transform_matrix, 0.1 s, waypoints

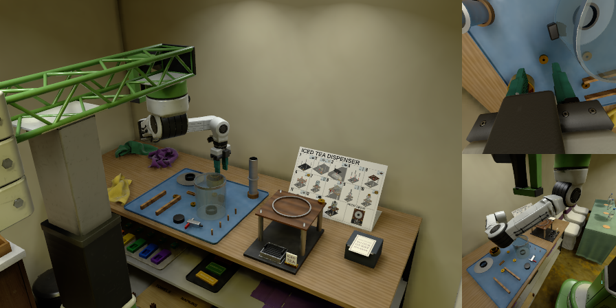R 792 90 174, 0 -1 -100, -98 19 0, 43. Base. Camera -685 -869 1073, 77 47 -42, 51 -86 -2
matrix: -0.195 -0.981 -0.004 0.792 -0.981 0.195 -0.006 0.090 0.007 0.003 -1.000 0.174; gripper: 0.043
base: 0.000 0.000 0.000

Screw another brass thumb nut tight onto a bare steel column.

matrix: 0.031 -1.000 0.003 0.793 -1.000 -0.031 -0.001 0.126 0.001 -0.003 -1.000 0.134
